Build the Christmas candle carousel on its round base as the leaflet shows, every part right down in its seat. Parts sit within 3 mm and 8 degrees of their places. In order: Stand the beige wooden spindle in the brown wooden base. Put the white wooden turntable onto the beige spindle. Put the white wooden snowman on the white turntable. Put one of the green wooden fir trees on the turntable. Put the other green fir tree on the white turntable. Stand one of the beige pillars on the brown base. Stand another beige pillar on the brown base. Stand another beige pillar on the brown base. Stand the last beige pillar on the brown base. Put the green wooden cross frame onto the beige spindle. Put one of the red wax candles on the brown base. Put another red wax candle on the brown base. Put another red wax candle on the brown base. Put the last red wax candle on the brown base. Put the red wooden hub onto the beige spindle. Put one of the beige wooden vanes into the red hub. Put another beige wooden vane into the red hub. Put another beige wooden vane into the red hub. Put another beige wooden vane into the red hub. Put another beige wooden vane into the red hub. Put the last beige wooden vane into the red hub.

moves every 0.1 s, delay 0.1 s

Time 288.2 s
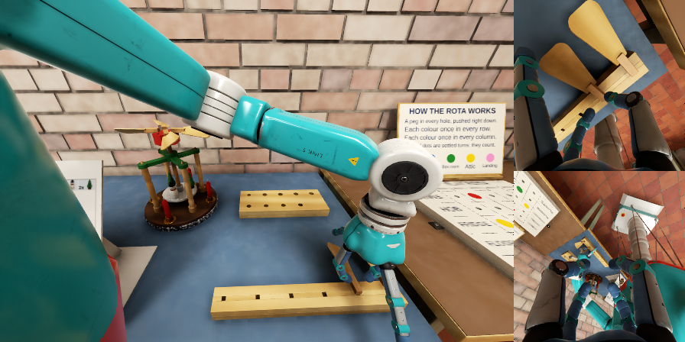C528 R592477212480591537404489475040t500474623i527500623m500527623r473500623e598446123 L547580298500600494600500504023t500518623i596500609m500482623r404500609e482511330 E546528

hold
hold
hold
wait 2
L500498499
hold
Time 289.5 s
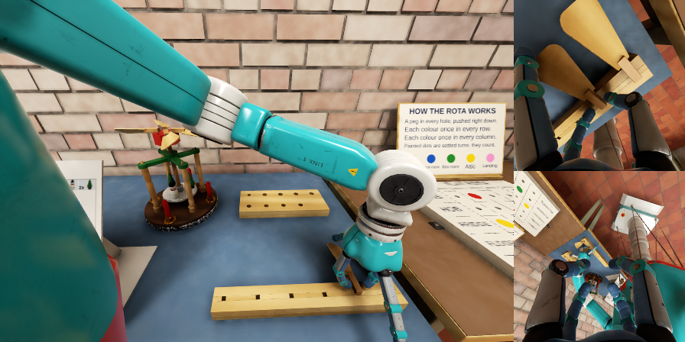C528 R592477212480591537404489475040t500474623i527500623m500527623r473500623e598446123 L547584298500600493600500504020t500517623i596500609m500483623r404500609e483513328 E546528

Lt500495500m500505500
Lt500495500m500505500
Lt500495500m500505500
Lt500498499m500502499
Lt500496497i499500501m500507496r502500501
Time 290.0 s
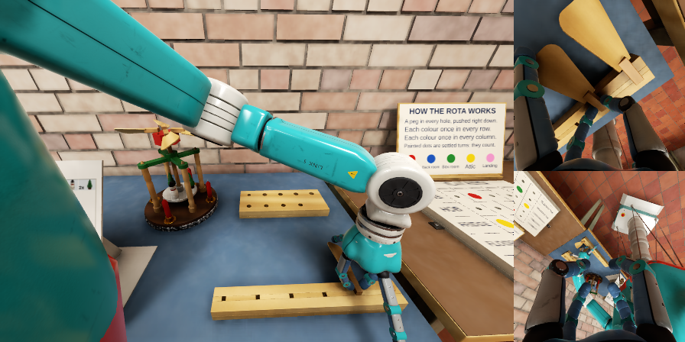C528 R592477212480591537404489475040t500474623i527500623m500527623r473500623e598446123 L547585298500600492600500505009t500511624i596500609m500488624r404500609e483514328 E546528

L499499500i496500503r504500504
Lt500495498i495500504m500508497r504500504
Li495500504m500507497r504500504
hold
Li496500503
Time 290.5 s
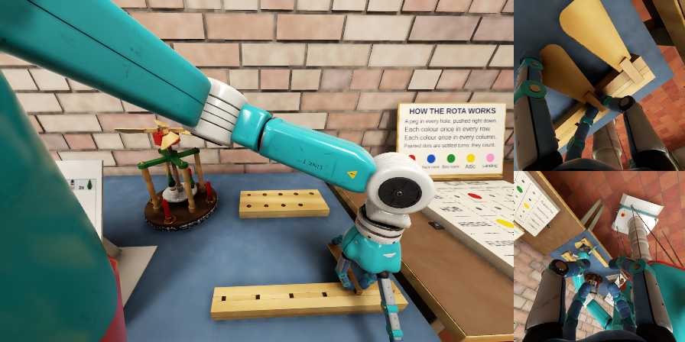C528 R592477212480591537404489475040t500474623i527500623m500527623r473500623e598446123 L547585298500600492600500505008t500510623i591500612m500489624r408500612e483514328 E546528

L500497500
L500487500i496500503
L498476501
L493470506
L486467512
